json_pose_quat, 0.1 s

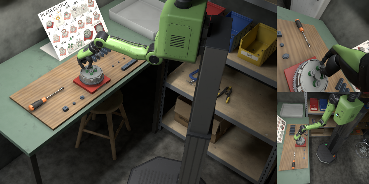R 543 -182 972, -5 -11 -99, 99 8 -6, 3, tips 10 34 124, 19 58 126, 6 45 76, -10 41 68. Base. Camera -66 1321 2317, 15 -71 -69, -97 -24 4
{"arm": {"position": [0.543, -0.182, 0.972], "rotation": [0.017, 0.676, 0.735, -0.057], "gripper": 0.003, "thumb": [0.010, 0.034, 0.124], "index": [0.019, 0.058, 0.126], "middle": [0.006, 0.045, 0.076], "ring": [-0.010, 0.041, 0.068]}, "base": [0.000, 0.000, 0.000]}

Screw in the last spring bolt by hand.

{"arm": {"position": [0.543, -0.182, 0.971], "rotation": [0.016, 0.676, 0.735, -0.057], "gripper": 0.000, "thumb": [0.018, 0.037, 0.123], "index": [0.017, 0.054, 0.124], "ring": [-0.010, 0.041, 0.067]}}
